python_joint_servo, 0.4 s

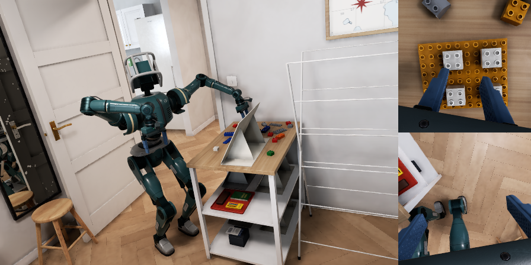R joints -35 132 42 111 -59 77 -135, 409 -255 997, 0 0 -100, 0 -100 0, 110. L joints 46 112 -75 92 105 -49 -14, 276 662 835, 23 11 -97, 12 -99 -8, 43. Torso joints 318. Base. Camera 1654 -1010 1531, -72 61 -33, 68 71 -17
right.servo_j([-0.618, 2.303, 0.733, 1.944, -1.035, 1.346, -2.356])
right.gripper.move(0.110)
left.servo_j([0.798, 1.954, -1.307, 1.608, 1.827, -0.854, -0.252])
left.gripper.move(0.043)
torso.move(0.318)
base.move(0.000, 0.000, 0.000)

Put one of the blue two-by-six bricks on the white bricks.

left.servo_j([0.799, 1.717, -1.104, 1.401, 1.701, -1.133, -0.757])
